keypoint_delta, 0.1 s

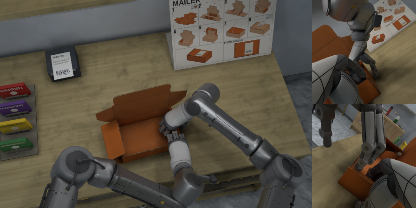R 67 1277 457, 0 100 0, -95 0 -32, 32, tips 15 29 134, 25 78 136, 6 75 136, -11 73 131. L 81 1223 363, -3 96 28, 18 28 -94, 72, tips 11 -7 134, 25 -96 136, 6 -95 135, -11 -95 132. Base. Camera 1298, 0 91 41, 100 0 0

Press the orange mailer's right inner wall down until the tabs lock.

R499502501497499497506500500t500501499i501500500m500499500r500500500 L499514508495494499500512474t500500500i500512500m500499500r500500500
